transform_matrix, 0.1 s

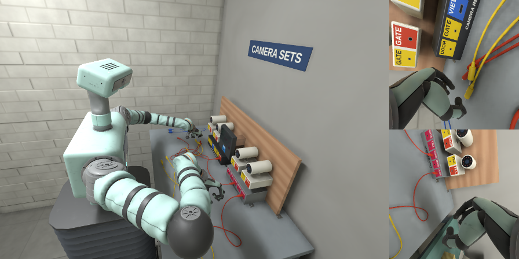R 407 -244 203, 9 -48 -88, 98 18 0, 11, tips 14 22 91, 15 56 92, 6 36 62. L 546 496 34, 1 47 -88, -100 2 0, 12, tips 15 -22 91, 14 -56 91, 5 -36 62. Base. Camera 181 -668 779, 25 84 -48, 96 -26 5
right matrix: -0.157 0.984 0.086 0.407 0.861 0.180 -0.475 -0.244 -0.483 0.000 -0.875 0.203; gripper: 0.011; thumb: 0.014 0.022 0.091; index: 0.015 0.056 0.092; middle: 0.006 0.036 0.062
left matrix: -0.020 -1.000 0.010 0.546 -0.880 0.022 0.474 0.496 -0.475 0.001 -0.880 0.034; gripper: 0.012; thumb: 0.015 -0.022 0.091; index: 0.014 -0.056 0.091; middle: 0.005 -0.036 0.062
base: 0.000 0.000 0.000

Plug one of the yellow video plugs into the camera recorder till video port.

right matrix: -0.157 0.984 0.086 0.407 0.861 0.179 -0.475 -0.245 -0.483 0.000 -0.876 0.203; gripper: 0.012; thumb: 0.014 0.022 0.090; middle: 0.006 0.037 0.062
left matrix: -0.006 -1.000 0.004 0.546 -0.878 0.007 0.478 0.495 -0.478 0.000 -0.878 0.030
